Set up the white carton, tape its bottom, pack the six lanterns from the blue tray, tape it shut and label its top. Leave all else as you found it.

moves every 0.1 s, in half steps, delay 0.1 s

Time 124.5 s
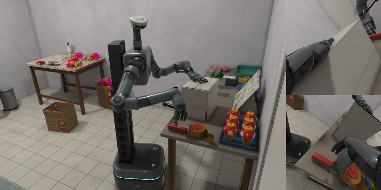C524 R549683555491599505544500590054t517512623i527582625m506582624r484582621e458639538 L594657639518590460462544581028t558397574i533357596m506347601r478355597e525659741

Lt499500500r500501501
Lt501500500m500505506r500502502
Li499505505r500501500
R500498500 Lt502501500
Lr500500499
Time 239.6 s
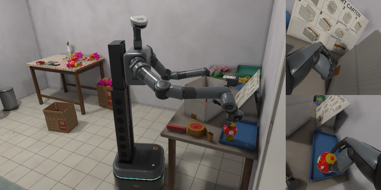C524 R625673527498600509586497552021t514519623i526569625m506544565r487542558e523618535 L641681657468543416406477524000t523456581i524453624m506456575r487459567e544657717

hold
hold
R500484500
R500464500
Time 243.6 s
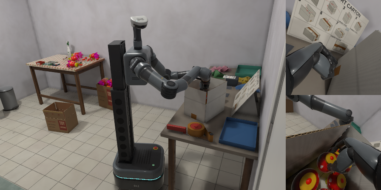C524 R604669629492600506542498591022t516519623i526569625m506545564r486542557e532624544 L641681657468543416406477524000t523456581i524453624m506456575r487459567e544658717

R496534503
R500518500
hold
hold
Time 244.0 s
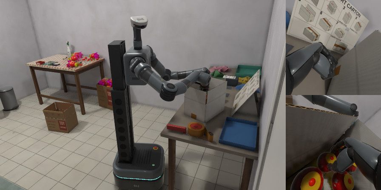C524 R604674629493600506542498591022t516519623i526569625m506545564r486542557e532626545 L641681657468543416406477524000t523456581i524453624m506456575r487459567e544658717

hold
R498500500t503514498i499486497 L505486505
R498502500t501500500i500499500 L512468511
R500500500t500499500i500501500 L519444518502502498500
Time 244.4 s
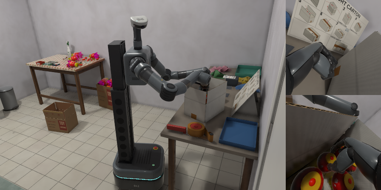C524 R604674629493600506542498591023t517518623i526570625m506545564r486542557e532626545 L642678658468543416406477524000t523456581i524453624m506456575r487459567e545657718

R500496500t500499500i500501500 L523430523501506494500
R500490500t500499500i500501500 L521428521502512486500
R502478498t500498500i500502500 L515434518505520477500
R503456495t500493500i501509500m500499504r500499504 L506444511506530471500
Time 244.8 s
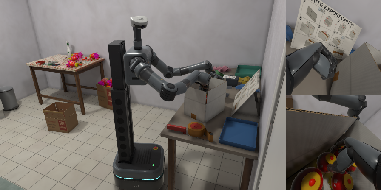C524 R604672629493600506542498591026t516516623i526573625m506545564r486542557e532625544 L646664662465548420406486532000t523456581i524453624m506456575r487459567e551651720

R505436493t500491500i501512500m500499507r500499505 L501450510507534465500
R509416489t500494500i501509500m500499507r500499505 L497454506507536463500
R510406486m500500506r500499505 L497454506507536463500
R510400486502498500500m500500504r500499505 L497454506507536463500
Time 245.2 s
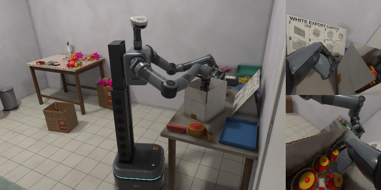C524 R605656627493600506542498591039t516508624i527584625m506543571r487541563e534619543 L646654664461563433417507555000t523456581i524453624m506456575r487459567e558643721

R506400487m500500503 L497454506507536463500
R497410478500500498500 L497454506507536463500
R485426468500500498500e485462478 L497456506507536463500
R467450450502500498500 L497458508507536463500
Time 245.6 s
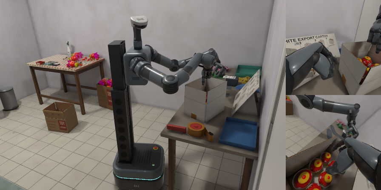C524 R605637622494600506542496591039t516508623i527584625m506543574r487540566e533611540 L645645667464577446439524575000t523456581i524453624m506456575r487459567e563635721

R451470436504498497500 L499464508509536460500
R441488425504498497500 L503472508509536462500
R437496420501498496500 L505480509507536463500
R434500418501498496500 L506484511507536463500
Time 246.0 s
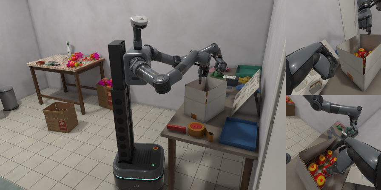C524 R593632607498600509541493591039t516508623i527584625m506543574r487540566e516607530 L646639669475588460470533590000t523456581i524453624m506456575r487459567e568626719

R432500418502498498500 L506484513507534463500
R435496420504500497500e387440473 L504484512507534465500
R437492422504500497500e389416487 L503488510508532467500
R449488438502498498500 L503492508505522477500
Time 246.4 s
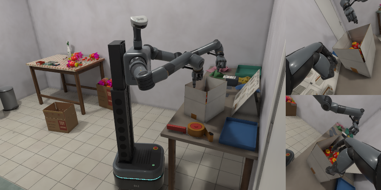C524 R580631590501599511540490591039t516508623i527584625m506543574r487540566e492593523 L648636671491595469502532595000t523456581i524453624m506456575r487459567e571619718

R464484457502498498500 L503496506502510488500
R472486470502496498500e453392529 L503498504501506492500
R474484469502498498500e459384542 L503500504501506494500
R478480469501500496500e465414539
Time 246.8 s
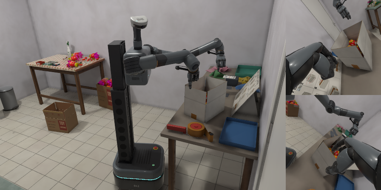C524 R573628582504599512538488592039t516508623i527584625m506543574r487540566e481571529 L648636672496595470511530595000t523456581i524453624m506456575r487459567e571618717

R483482476504500497500e475452526
R490492489e491480511
Re498498502 L500500498
hold
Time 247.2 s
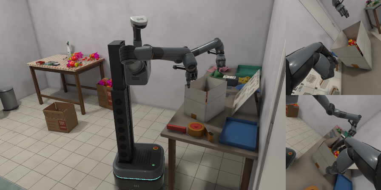C524 R571626579505599513538486591039t516508623i527584625m506543574r487540566e478565533 L648636672496596471511530595000t523456581i524453624m506456575r487459567e571618717

hold
Ri500501500m500501501
Rt500496501i501506501m500501510r500499504
Rt500489500i501512500m500510530r500501523
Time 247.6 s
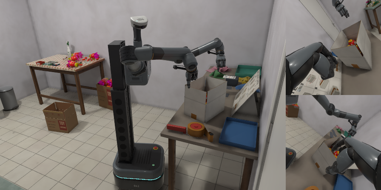C524 R571626579505599513538486591041t516507624i527586626m506544577r487540567e478565533 L648636672496595471511530595000t523456581i524453624m506456575r487459567e571618717

Rt501483499i502518498m500538545r499525548
Rt501484498i501513498m500553538r496551549
Ri501507499m500547518r495562529
Ri500503500m500527504r496544507
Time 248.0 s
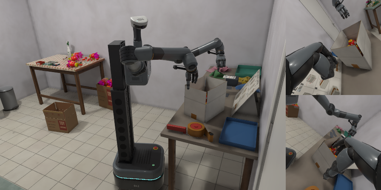C524 R571626579505599513538486591093t517489622i529603624m506593625r484585623e478565533 L648636672496595471511530595000t523456581i524453624m506456575r487459567e571618717

Ri500503499m500514499r498517499
Rt500499500r499507498
Lt501498501i500498501
Ri500501500 Lt512488506i503472505m500498514r500501505
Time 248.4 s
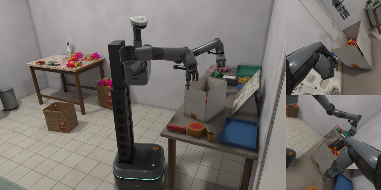C524 R571626579505599513538486591096t517487622i529606623m506606624r482606621e478565533 L648636672496595471511530595000t524456581i524452624m506456575r487459567e571618717

Rm500501500 Lt525473508i506438498m500475542r500496527
Lt531461503i508419478m500425544r497458551
Lt524458491i507434468m500396510r492406532
Lt509465484i504462472m500418483r491404501
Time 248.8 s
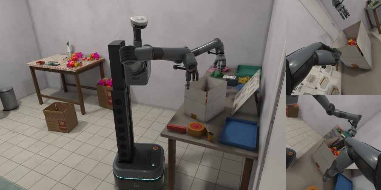C524 R571626579505599513538486591096t517487622i529606623m506607624r482606621e478565533 L648636672496595471511530595022t559418587i531372612m506386625r484418620e571618717

Lt500480488i502486486
Lt498492495
Lt498497498i500498497m500497497r499494494
Lt502505502i500499498
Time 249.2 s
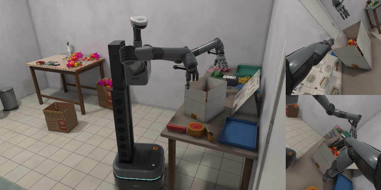C524 R571626579505599513538486591096t517487622i529606623m506607624r482606621e478565533 L648636672496595471511530595028t561398575i533358597m506348602r478357599e571618717

Lt502504503
Lt502505502
Lt501506502
Lt501506502
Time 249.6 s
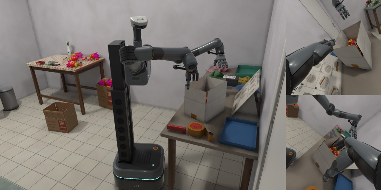C524 R571626579505599513538486591096t517487622i529606623m506607624r482606621e478565533 L648636672496595471511530595034t562403577i533358596m506347601r478356597e571618717

Lt500506502
Lt500507501
Lt499507501
Lt497505500
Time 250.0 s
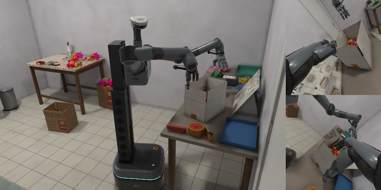C524 R571626579505599513538486591096t517487622i529606623m506607624r482606621e478565533 L648636672496595471511530595041t561410579i533358596m506347601r478356597e571618717

Lt495503500
Lt493502499
hold
Lt496502500
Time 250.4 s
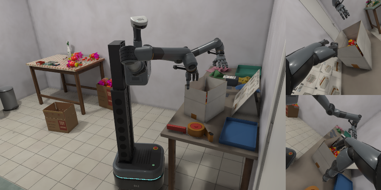C524 R571626579505599513538486591096t517487622i529606623m506607624r482606621e478565533 L648636672496595471511530595046t554415579i533358596m506347601r478356597e571618717

R500504500 L500504500t497501502
R500516500e498516500 L500516500t498501502e500516502
R500534500e498534500 L500532500t498501502e500534502
R500544500e498546500 L500544500t497501502e500546500
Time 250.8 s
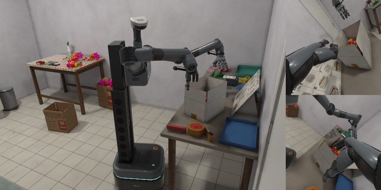C524 R570630579505599513538486591096t517487622i529606623m506607624r482606621e478569533 L648640672496595471511530595047t551416581i533358596m506347601r478356597e571621718

R500544500e498546500 L500546500e500546500
R500542500e498542500 L500542500t497501502e500542500
R500528500e500530500 L500526500t497501502e500528500
Re498510500 L498510500
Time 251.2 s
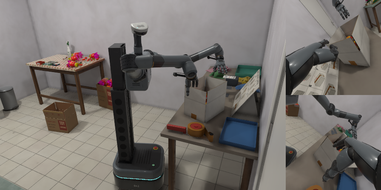C524 R571638579505599513538486591096t517487622i529606623m506607624r482606621e478577533 L648648672496595471511530595048t547418583i533358596m506347601r478356597e571630718

Lt497500502
Lt497500502
Lt497500501
Lt497500501
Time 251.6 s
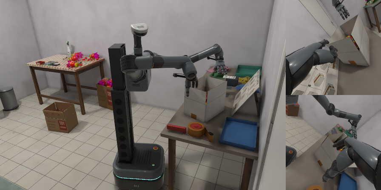C524 R571638579505599513538486591096t517487622i529606623m506607624r482606621e478577533 L648648672496595471511530595049t543418586i533358596m506347601r478356597e571630718

Rt500505501i500496501m500496500r500496500 Lt497500501
Rt500510502i499491501m500490500r501490500 Lt497500501
R498500500t500514501i499489501m500487500r501488500 Lt497500501
Rt500514500i499488500m500488500r501488500 L500500500502500500500t497501501
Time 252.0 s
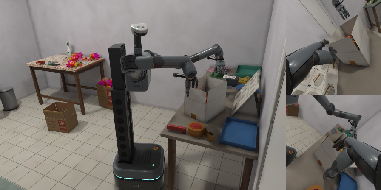C524 R571638579505599513538486591089t517494623i528599625m506600624r483599621e478577533 L648648672496595471511530595049t540418586i533358596m506347601r478356597e571630718

R500502500t500512500i499488500m500488500r501488500 Lt497501501
Rt500512500i499488500m500488500r501488500 Lt497500501
R498502500500500498500t500505500i500495500m500490500r501494500 Lt497500500
Rt500504500i500495500m500495500r500495500 L498500498t497500500
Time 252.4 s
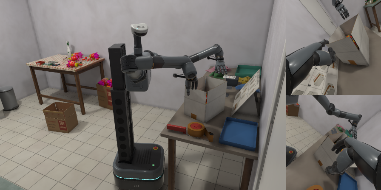C524 R570639579505599513538486591056t517511624i527584625m506583624r484583621e478577533 L648648672496596471511529595049t536418588i533358596m506347601r478356597e571630718

R498500500t500503500i500498500m500499500r500497500 L498500498502500500500t497500500
R498502498t500499500i500499500m500499500r500499500 Lt497500500
Rt500501500i500499500r500499500 L500502500t497500500
R500502500t500509500i500494500m500497500r500499500 Lt497500500
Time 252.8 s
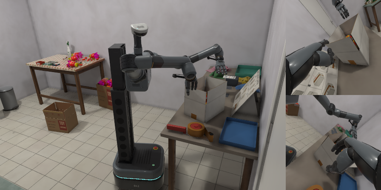C524 R570639579506599513538486591053t517512624i527582625m506581624r484581621e477576534 L648649672496596472511528595049t532418587i533358596m506347601r478356597e571630718

R501508504t500501500i500499500m500500501 L499510496t497499500
R500528512502502500500t500499500i500499500m500499500 L502532488
R501546522504504497500i500502500m500501500 L503554477502500500500
R511554537504504497500t500499500 L499560464502502500500t499500501
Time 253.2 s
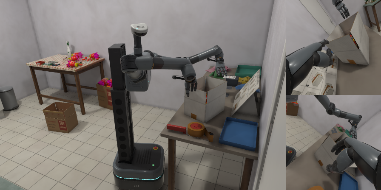C524 R570645581506599514539484591050t517514624i527579625m506580625r484580621e478578532 L648655670496596473511528595048t529417588i533358596m506347601r478356597e571632716

R522546545502504500500 L490550457500506498500t499500502
R537526549498506500500 L480532454500510498500t499501503
R547510550494510501500e552616465 L469516454500514500500t500501504
R555504551492512503500m500499500e570602480 L461508453498516500500t500501504i500501501
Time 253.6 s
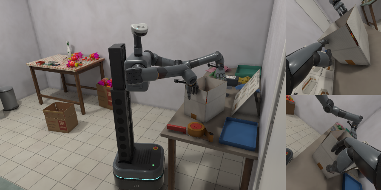C524 R577651591506599513544486589051t517513624i527580625m506581625r485578621e487598524 L644662660495596473518527595048t528418591i533358597m506347601r478356597e570637712

R563510546488516504500e582584495 L456512456498518500500i500502503
R567524535485522506500r500505500 L457518464496520503500i500502503
R564538526485526508500m500502500 L460520471494520503500t500500501i500502503
R554548515489530506500r500504500 L469518480498516500500i500499500
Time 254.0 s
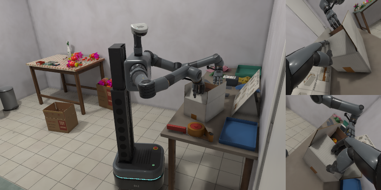C524 R590656599501600503557496582049t517514624i527579625m506578624r485579621e504614525 L636665653490595471529531591048t528419594i533360600m506347601r478356597e568642711

R541548506492530503500m500503500r500503501 L480510489500514500500i500496496
R522538499496522501500r500500501 L489506495500512500500i501494493
R507522495498514498500r500499500 L494504497i500497496
R501512494 L496502499502504498500i500497496
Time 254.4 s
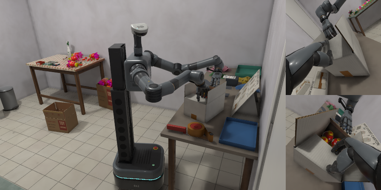C524 R596663600500600500569500572050t517513624i527580625m506581624r484581621e509619527 L633667651488595470535532588051t528419594i534355594m506346601r478356597e567643710

Li500498496m500501501
Rm500499500 Li500501500m500502502
Li500500501m500503503
Rt499500500 L497504496502504500500i500498497m500504505
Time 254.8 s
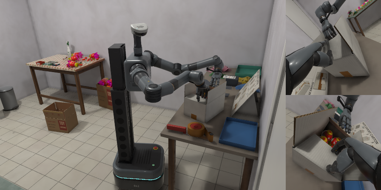C524 R596663599501600500570500571050t517514624i527580625m506580624r484581621e509619527 L632667651488595471536532588051t528419594i534356595m506347600r478356597e567643710

L483508492500510500500i500497496m500504505
L466512485498518500500i500501501m500504505
L446516475498528502500i500503504e492516497
L433520467496536503500m500502502e495510505
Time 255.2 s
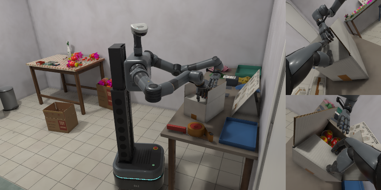C524 R596663599501600500570500571050t517514623i527580625m506580624r484581621e509619527 L625669648484594471546534582049t528418593i534355594m506349604r478356597e566645709

L428528459495536505500t499501502i500502503m500500499e495508509
L427532453493530507500t498503505m500497497e490516503
L430534449491524509500i500501500m500497497e490518497
R499506496t499499500 L439538452489518510500t498504506i500499498m500498498e487522492
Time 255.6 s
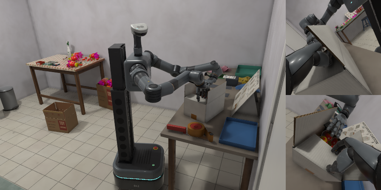C524 R596663599501600500570500571050t517514623i527580625m506580624r484581621e509619527 L610674639473592470562540568050t527419595i533357597m506347602r478356597e565648710

R499504496 L455544466484510516500t499503505i500497496
R501492494500500502500 L469544478481504521500t500503505i500497496
R503458490500502502500i500499500 L483534490484500516500t501502504i500497496
R511424488498504500500 L490532497489500512500t501503503i500498497
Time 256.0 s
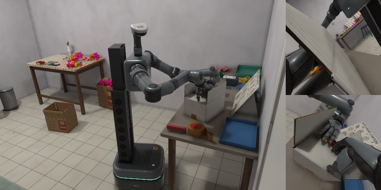C524 R596659598500600500571500571051t516513623i527581625m506580624r484581621e509617526 L602679633463585462561553559050t527418598i533356596m506347601r478356597e562652707

R529404494498508500500 L496530501t502504502i500497496
R551400501500512500500 Lt502505502i500497496
R573414502500512500500 Li500497496r500499499
R591440500500512502500 Li500497496r500498497
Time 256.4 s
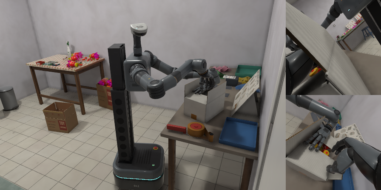C524 R605639598501600500576500565050t516513623i527580625m506580624r484581621e517614530 L602679632462584462561554558050t529417595i534354592m506347601r478354596e562652706

R610470495500510502500 Lt500506505i500501500r500497495
R614494492500508500500e577498548 L499530504t499506505i500502502r500497495
R596506491498506498500 Lt498506505
R570506493t501500500 Li500498498r500498498
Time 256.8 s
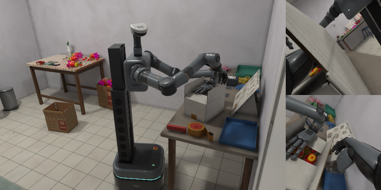C524 R626635596499600500580501560050t516513623i527580625m506580624r484581621e534613539 L602679632462584462561554558049t528417595i534356595m506347601r478353594e562652706

R536504495500502498500 Lt497506505i500497496
Lr500500499
Li500497495r500502502
R506506499 Lt499506505i500499499m500501501r500503504
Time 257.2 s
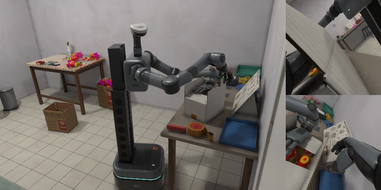C524 R630635596500600500580500560050t517513623i527580625m506580624r484581621e536614541 L601679633462584462560554559050t527417595i534353591m506346600r478353594e562653707

Lt500506505i500501501
Lt502507505r500503503
R508506499
R512506498 Lt499507505i500504504
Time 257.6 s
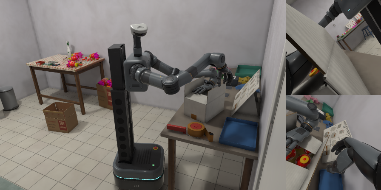C524 R630635596501600500580500560050t517513623i527580625m506580624r484581621e536614541 L602679632462584461561554558050t528417594i534354592m506347601r478355596e562653707

R512508498 Lr500502503
Lt497506505
Li500503504r500503504
Li500503504
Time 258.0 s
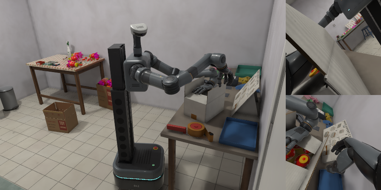C524 R631636596501600500580500560050t517513623i527580625m506580624r484581621e536614542 L601679633462584461560554559048t527417594i533357596m506347601r478356597e562653707

Li500503504
hold
hold
R506522503 L503528504
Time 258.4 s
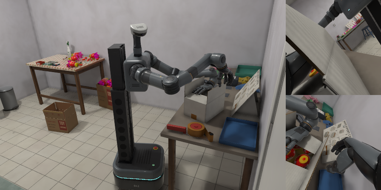C524 R631636596501600500580500560050t517513623i527580625m506580624r484581621e536614542 L601679633462584461560554559047t527417594i533359598m506347601r478357599e562653707

R505542505 L503526504
R496556517 L503524504
R484554528 Lt500506505i500498498r500498497
R465540541 L503522504t501507506i500497496r500497496
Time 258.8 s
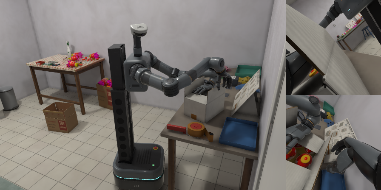C524 R629645599500600500580500560050t517513623i527580625m506580624r484581621e535618541 L601679633462584461560554559048t527417594i533358597m506347601r478357599e562653707

R452526545 Lt502507506i500496495r500497496
R441528540t501500500 Li500498498
R434540531 Lt500506505i500501501r500500501
R431550515 Lt497506505i500503503r500501502
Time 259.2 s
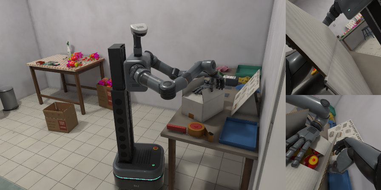C524 R617649605503600500581498558053t517513623i527584625m506580624r484581621e528620536 L601679632462584462560554559050t530418594i534355594m506347601r478354595e562653707

R455544508 Lt494505505
R508504501500500502500i499490500 L506504501500500500500r500500499
Ri499486500 Lt494506505r500499499
Ri499489500 Lt495504503r500501500
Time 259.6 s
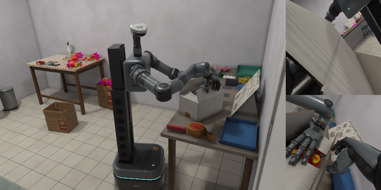C524 R616650605505600501583495556050t517513623i527580624m506580624r484581621e525621534 L601679632464585462561552559051t526420597i533357595m506347601r478354596e561654708

R499504504 Lt497503502i500502503
L502506502t499504502i500503504
R498504500 L504508499t503504502i500503504r500502502
R481518496498496502500 L506516501497500506500t504504502i500503504r500502503
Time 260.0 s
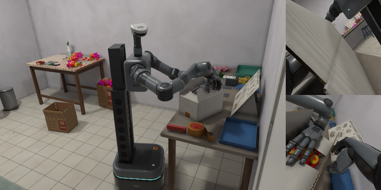C524 R616650605504600500582496557049t517513623i526577625m506580624r484581621e526621535 L601678632463585462561553559051t525421596i533358597m506347601r478356597e562653708

R458536492499494504500i500498500 L507528505495500511500t504504502
R442550490499492508500i500499500 L505534507495500511500t504505503i500501502r500499500
R436562493500492512500 Lt501506504i500500499
R447564497500492512500 L509534507t497507506i500497496
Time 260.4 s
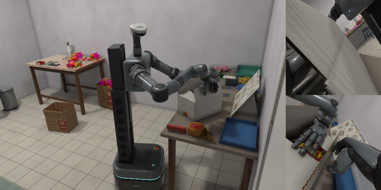C524 R606655601504600500581497558050t517513623i527580625m506580624r484581621e517621530 L600678632461583461560555558048t532417592i533358598m506347601r478356597e562653706

R464560499 L511534507
R476552499
R482546502 Li500497496r500498497
R487540508i500499500 Li500497496
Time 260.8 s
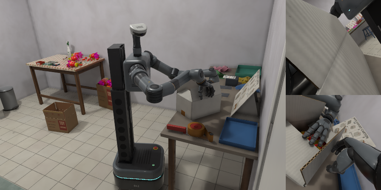C524 R601660598504600500581497558049t517513623i526578624m506580624r484581621e511620527 L601678633462584461559555559048t531417592i533357596m506347601r478355597e562653707

Ri500500501 Li500497496r500497496
R492530513 Li500497496
Ri500501501 Li500497496
Li500497496
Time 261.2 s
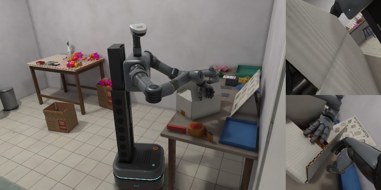C524 R600661597503600500581497558049t517513623i526577625m506580624r484581621e510620527 L601678633462584461559555559050t531417592i534353592m506346600r478354595e562654708

Ri500503501 Li500501500m500502502
R497522508 L508530499497502508500i500502502m500503503
R496520503499494506500i500504501 L506528499499502506500i500504505m500504504
R499514494499496504500 L504524499501504504500m500504505
